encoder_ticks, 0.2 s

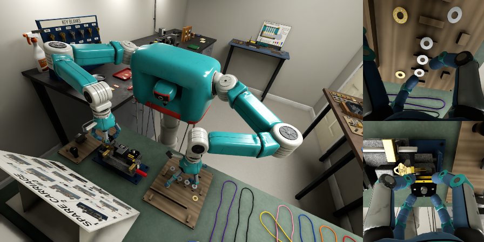R joints 91 39 -79 102 -84 84 35, 420 -85 127, -1 -1 -100, -70 -71 1, 38, tips 0 -25 123, 26 0 123, 0 27 123, -26 0 123. L joints 59 69 -62 124 -98 86 -55, 370 275 59, 0 0 -100, -53 -85 0, 27, tips 0 20 111, 97 0 108, 0 -20 111, -95 0 110. Torso joints 499. Base. Camera 750 343 661, -73 -26 -64, -43 89 14
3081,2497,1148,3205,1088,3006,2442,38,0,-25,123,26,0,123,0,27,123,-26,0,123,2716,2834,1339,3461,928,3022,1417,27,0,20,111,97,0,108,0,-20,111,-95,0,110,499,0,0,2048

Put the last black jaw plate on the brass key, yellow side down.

3071,2492,1140,3204,1075,2997,2443,23,0,-18,120,16,0,120,0,16,120,-15,0,119,2716,2834,1339,3461,928,3022,1417,27,0,20,111,97,0,108,0,-21,111,-97,0,107,499,0,0,2048
